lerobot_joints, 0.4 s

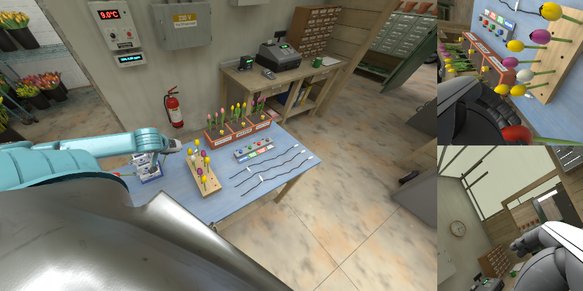R joints 96 50 -38 126 -127 79 -61, 435 -153 855, 57 79 -22, 81 -51 28, 96, tips 15 -12 123, 21 106 124, 4 106 125. L joints -40 66 13 133 20 -68 6, 294 462 270, -1 64 -77, -89 34 30, 20, tips 15 -28 124, 21 -62 126, 4 -64 125. Torso joints 522. Base. Head 34 49. Camera 83 44 776, 55 37 -75, 56 -83 0
{"right_j1.pos": 95.5, "right_j2.pos": 50.2, "right_j3.pos": -37.7, "right_j4.pos": 125.9, "right_j5.pos": -126.5, "right_j6.pos": 78.5, "right_j7.pos": -61.4, "right_grip.pos": 100, "right_thumb_x.pos": 15.0, "right_thumb_y.pos": -12.0, "right_thumb_z.pos": 123.1, "right_index_x.pos": 21.2, "right_index_y.pos": 105.6, "right_index_z.pos": 124.3, "right_middle_x.pos": 4.0, "right_middle_y.pos": 106.3, "right_middle_z.pos": 125.3, "left_j1.pos": -39.9, "left_j2.pos": 66.0, "left_j3.pos": 12.9, "left_j4.pos": 133.1, "left_j5.pos": 19.6, "left_j6.pos": -67.9, "left_j7.pos": 6.0, "left_grip.pos": 20, "left_thumb_x.pos": 14.7, "left_thumb_y.pos": -28.2, "left_thumb_z.pos": 124.2, "left_index_x.pos": 21.5, "left_index_y.pos": -61.7, "left_index_z.pos": 125.7, "left_middle_x.pos": 4.2, "left_middle_y.pos": -63.9, "left_middle_z.pos": 125.3, "t1.pos": 521.7, "forward.pos": 0.0, "left.pos": 0.0, "turn_left.pos": 0.0, "pan.pos": 34.3, "tilt.pos": 48.6}

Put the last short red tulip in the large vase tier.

{"right_j1.pos": 95.4, "right_j2.pos": 50.2, "right_j3.pos": -37.7, "right_j4.pos": 126.0, "right_j5.pos": -126.6, "right_j6.pos": 78.5, "right_j7.pos": -61.4, "right_grip.pos": 100, "right_thumb_x.pos": 15.0, "right_thumb_y.pos": -12.0, "right_thumb_z.pos": 123.1, "right_index_x.pos": 21.2, "right_index_y.pos": 105.6, "right_index_z.pos": 124.3, "right_middle_x.pos": 4.0, "right_middle_y.pos": 106.3, "right_middle_z.pos": 125.3, "left_j1.pos": -42.2, "left_j2.pos": 65.0, "left_j3.pos": 13.1, "left_j4.pos": 130.9, "left_j5.pos": 16.2, "left_j6.pos": -67.3, "left_j7.pos": 5.2, "left_grip.pos": 5, "left_thumb_x.pos": 15.1, "left_thumb_y.pos": -31.3, "left_thumb_z.pos": 123.6, "left_index_x.pos": 21.3, "left_index_y.pos": -59.4, "left_index_z.pos": 125.1, "left_middle_x.pos": 4.1, "left_middle_y.pos": -63.0, "left_middle_z.pos": 124.5, "t1.pos": 522.3, "forward.pos": 0.1, "left.pos": -0.2, "turn_left.pos": 0.0, "pan.pos": 34.3, "tilt.pos": 48.6}
